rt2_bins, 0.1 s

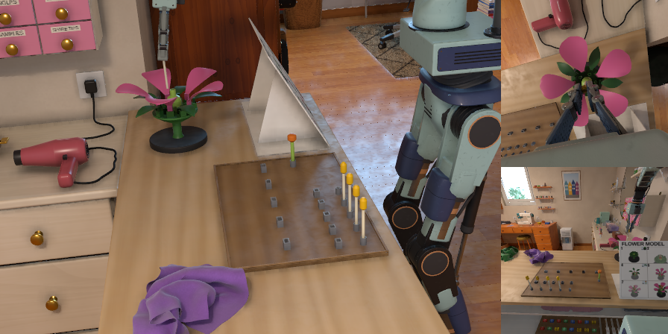R 736 -88 1039, 15 1 -99, 1 -100 0, 12. Base. Camera 650 1708 1527, -6 -90 -42, -99 10 -7

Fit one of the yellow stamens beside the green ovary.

0 130 125 121 128 128 128 242 128 128 128
